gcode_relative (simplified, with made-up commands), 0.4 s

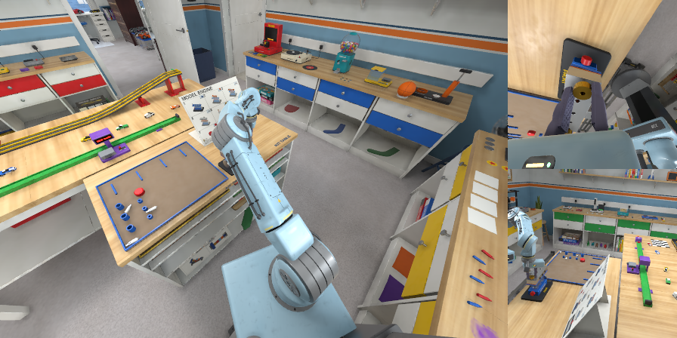R 711 -87 143, 0 0 -100, -53 -85 0, 27. Base. Camera 13 157 695, 62 -24 -75, -35 -93 0

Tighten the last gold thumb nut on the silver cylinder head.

G91 G1 X-0.4 Y0.5 Z-0.6 A0.1 B0.0 C-4.2 S39.4
